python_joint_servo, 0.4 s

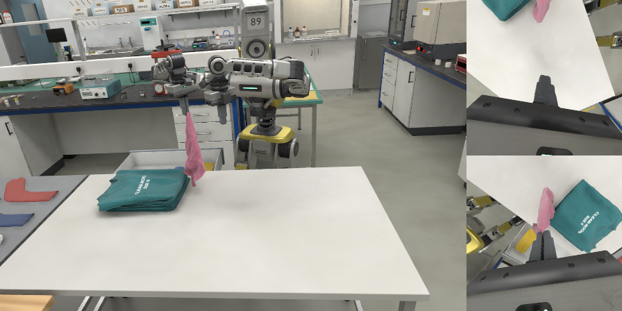R joints 111 38 -84 94 110 -104 -14, 438 -151 1152, 2 7 -100, 96 -28 0, 2. L joints 115 15 -95 66 -68 101 117, 503 68 1152, 0 0 -100, -90 43 0, 0. Torso joints 421. Base. Camera 1541 699 1571, -78 -45 -42, -46 88 -8
right.servo_j([1.945, 0.663, -1.468, 1.636, 1.915, -1.808, -0.244])
right.gripper.move(0.002)
left.servo_j([2.014, 0.256, -1.667, 1.149, -1.186, 1.765, 2.034])
left.gripper.move(0.000)
torso.move(0.421)
base.move(0.000, 0.000, 0.000)

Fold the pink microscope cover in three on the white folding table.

right.servo_j([1.946, 0.663, -1.468, 1.636, 1.915, -1.808, -0.243])
right.gripper.move(0.000)
